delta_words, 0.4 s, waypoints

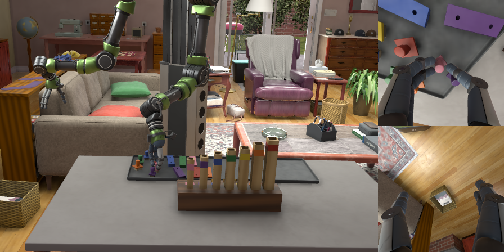R -730 608 2235, 0 100 0, -53 0 -85, 126, tips 0 -75 146, 12 74 147, -12 74 147. L -112 679 1587, 0 100 0, 41 0 -91, 21, tips 0 19 146, 12 -19 146, -12 -18 146. Base. Camera 722, 1 31 95, 100 -3 0

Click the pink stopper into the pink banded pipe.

R right 0 tipaway 0 L down 1 close 14t500492500i500505500m500508500 B500500500
